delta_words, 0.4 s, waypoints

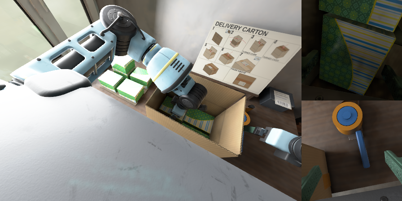R 404 373 83, 26 87 42, 86 0 -52, 110. L 131 484 260, -7 96 28, -50 21 -84, 110. Base. Head 31 57. Camera 575, 0 84 54, 100 0 0

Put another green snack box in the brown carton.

R right 0 L right 5 up 142 near 23 tipnear 3 cw 1 tipleft 2
